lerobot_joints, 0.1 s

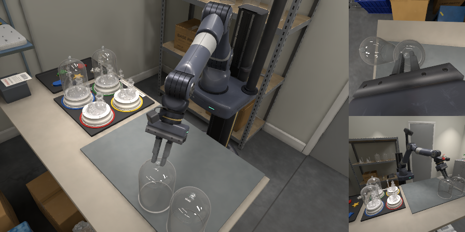R joints -22 49 50 0 50 0, 708 257 203, 47 18 -86, 37 -93 0, 17. Torso joints 518. Base. Camera 1031 569 763, -58 -49 -65, -69 72 8
{"j1.pos": -21.6, "j2.pos": 49.4, "j3.pos": 50.2, "j4.pos": -0.1, "j5.pos": 50.2, "j6.pos": 0.3, "grip.pos": 15, "t1.pos": 518.2, "forward.pos": 0.0, "left.pos": 0.0, "turn_left.pos": 0.0}

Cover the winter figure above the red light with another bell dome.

{"j1.pos": -20.9, "j2.pos": 47.4, "j3.pos": 50.1, "j4.pos": -0.8, "j5.pos": 52.4, "j6.pos": 1.6, "grip.pos": 0, "t1.pos": 518.3, "forward.pos": 0.2, "left.pos": -0.1, "turn_left.pos": 0.0}
